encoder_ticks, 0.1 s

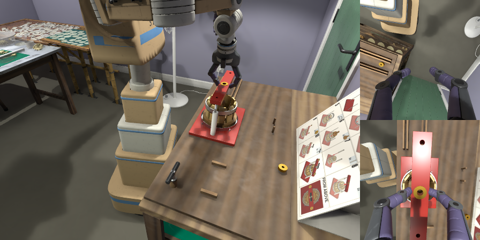R joints 102 44 -99 108 -72 10 171, 402 -232 1014, 8 24 -97, 97 -26 1, 31, tips 0 -24 145, 0 24 146. L joints 127 46 -123 112 -75 20 72, 365 336 1050, -1 0 -100, -18 98 0, 40, tips 0 29 146, 0 -28 147. Torso joints 561. Base. Camera 334 -966 1394, -11 79 -61, 99 13 0
3214,2554,925,3277,1228,2159,3988,31,0,-24,145,0,24,146,3488,2569,646,3322,1191,2279,2864,40,0,29,146,0,-28,147,561,0,0,2048

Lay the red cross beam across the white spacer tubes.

3218,2555,927,3279,1225,2163,3990,16,0,6,131,0,-19,122,3487,2570,646,3322,1192,2279,2864,40,0,29,146,0,-28,147,561,0,0,2048
